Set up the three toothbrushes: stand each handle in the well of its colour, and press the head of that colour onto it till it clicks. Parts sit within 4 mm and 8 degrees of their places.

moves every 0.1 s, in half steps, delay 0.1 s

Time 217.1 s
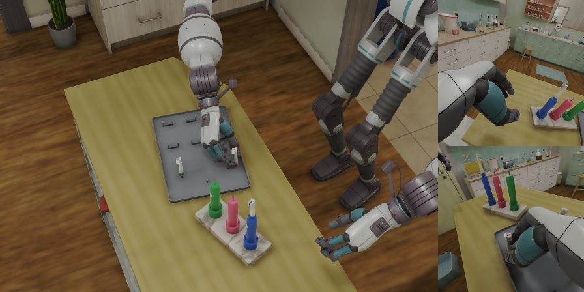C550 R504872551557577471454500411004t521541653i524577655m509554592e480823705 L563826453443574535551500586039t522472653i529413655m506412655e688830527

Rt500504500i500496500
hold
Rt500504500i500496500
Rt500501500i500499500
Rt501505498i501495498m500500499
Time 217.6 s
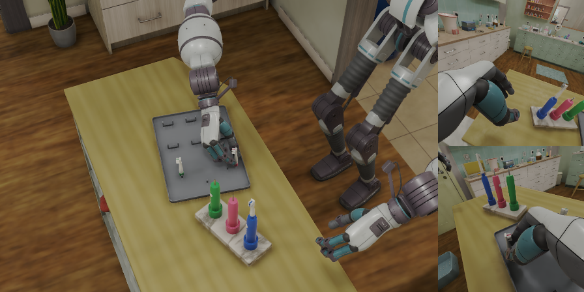C550 R504872551557577471454500411000t521544653i524573655m509554592e480823705 L563826453443574535551500586039t522472653i529413655m506412655e688830527

Rt501509497i502491497m500499496
Rt501510496i502490496
R500498500t501510497m500500496
R500488500i501490497m500500496
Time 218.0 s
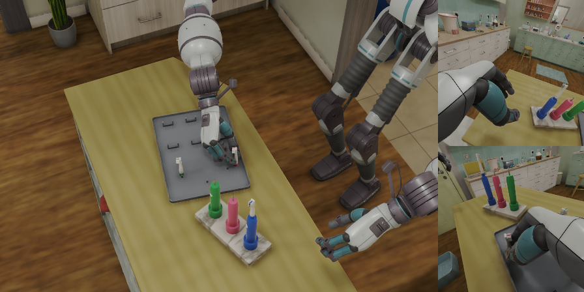C550 R504872551557577471454500411000t522545652i525572654m509554589e480823705 L563826453443574535551500586039t522472653i529413655m506412655e688830527

R500476500m500500496
R500454500500502500500m500500496
R501438496500508500500
R500422479499518501500m500500496e491454489
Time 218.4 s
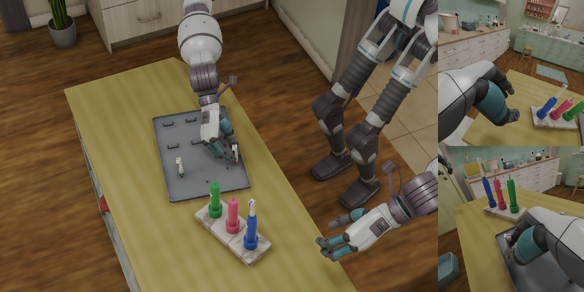C550 R504866551557577470453500412000t522545653i524572654m509554584e479820705 L563826453443574535551499586039t522472653i529413655m506412655e688830527

R502420459501526501500
R503424436501532501500
R504436423500536500500m500501498
R502442416499538501500
